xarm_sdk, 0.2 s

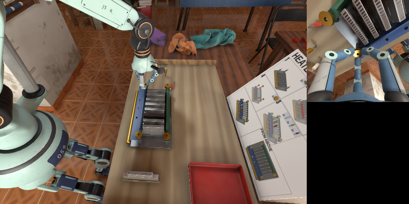R 410 246 93, 0 0 -100, -93 -37 0, 19, tips 0 -18 146, 15 8 146, -15 8 146. Base. Camera 488 -250 566, -6 63 -77, 100 5 -3
arm.set_servo_cartesian([410.4, 246.4, 93.3, -179.9, -0.2, -68.0])
arm.set_gripper_position(115)
arm.move_thumb(0.0, -17.9, 146.0)
arm.move_index(15.4, 8.5, 146.1)
arm.move_middle(-15.1, 8.3, 146.1)
base.move(0.0, 0.0, 0.0)

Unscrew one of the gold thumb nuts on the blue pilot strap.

arm.set_servo_cartesian([410.4, 246.4, 96.3, -179.9, -0.2, -69.1])
arm.set_gripper_position(96)
arm.move_thumb(0.0, -17.9, 145.5)
arm.move_index(14.9, 8.0, 145.6)
arm.move_middle(-14.7, 7.8, 145.6)
base.move(0.0, 0.1, 0.0)
